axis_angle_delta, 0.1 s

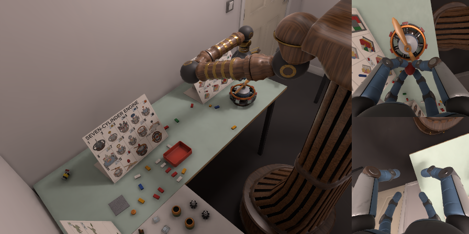R 529 -360 928, 0 -1 -100, 77 64 0, 83, tips 0 -51 178, 52 0 179, 0 51 178, -52 0 179. L 532 29 1015, -1 1 -100, -78 -62 0, 23, tips 0 20 178, 22 0 178, 0 -23 177, -21 1 178. Base. Camera -408 981 1965, 64 -32 -70, -52 -85 -9

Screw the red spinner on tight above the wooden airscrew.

right position: 0.0 0.0 0.0; thumb: 0.0 0.0 0.0; index: 0.0 0.0 0.0; middle: 0.0 -0.1 0.0; ring: 0.0 0.0 0.0
left position: 0.6 -3.1 -1.3; rotation: -0.57 -0.67 -0.47 0.7; gripper: 0.8; thumb: 0.0 -1.4 -0.7; index: -2.2 -0.2 -1.2; middle: -0.2 1.9 -1.1; ring: 2.1 0.2 -1.2
base: 0.0 0.0 0.0
